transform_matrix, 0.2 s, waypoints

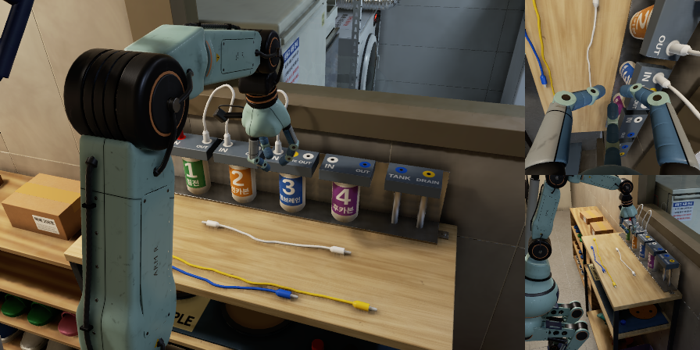R 483 -18 195, 17 -3 -98, 92 -35 17, 26, tips 0 -21 147, 18 10 147, -18 11 147. Base. Camera -277 -303 718, 76 31 -57, 34 -94 -5
matrix: 0.348 0.922 0.172 0.483 0.937 -0.348 -0.029 -0.018 0.034 0.171 -0.985 0.195; gripper: 0.026; thumb: 0.000 -0.021 0.147; index: 0.018 0.010 0.147; middle: -0.018 0.011 0.147
base: 0.000 0.000 0.000

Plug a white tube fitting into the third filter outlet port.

matrix: 0.695 0.713 0.090 0.457 0.712 -0.700 0.051 0.026 0.099 0.028 -0.995 0.155; thumb: 0.000 -0.020 0.146
base: 0.001 0.000 0.000
